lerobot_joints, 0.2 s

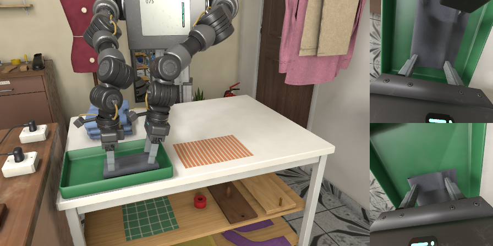R joints 81 -8 -134 28 -60 28 29, 663 -135 854, 2 -7 -100, -94 -34 0, 66. L joints 83 -5 -122 52 -45 15 -94, 623 -18 856, 8 -25 -97, -94 -33 0, 66. Torso joints 811. Base. Camera 1400 148 1313, -91 -6 -41, -5 100 -2
{"right_j1.pos": 81.0, "right_j2.pos": -8.4, "right_j3.pos": -134.3, "right_j4.pos": 28.1, "right_j5.pos": -60.4, "right_j6.pos": 27.9, "right_j7.pos": 28.5, "right_grip.pos": 60, "left_j1.pos": 83.2, "left_j2.pos": -5.4, "left_j3.pos": -122.1, "left_j4.pos": 52.2, "left_j5.pos": -44.9, "left_j6.pos": 14.7, "left_j7.pos": -94.0, "left_grip.pos": 60, "t1.pos": 811.0, "forward.pos": 0.0, "left.pos": 0.0, "turn_left.pos": 0.0}

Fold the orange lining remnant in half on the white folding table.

{"right_j1.pos": 80.1, "right_j2.pos": -9.7, "right_j3.pos": -138.0, "right_j4.pos": 25.9, "right_j5.pos": -58.3, "right_j6.pos": 31.0, "right_j7.pos": 29.8, "right_grip.pos": 60, "left_j1.pos": 82.4, "left_j2.pos": -5.8, "left_j3.pos": -122.6, "left_j4.pos": 51.0, "left_j5.pos": -44.4, "left_j6.pos": 15.0, "left_j7.pos": -94.4, "left_grip.pos": 60, "t1.pos": 811.4, "forward.pos": 0.0, "left.pos": 0.0, "turn_left.pos": 0.0}
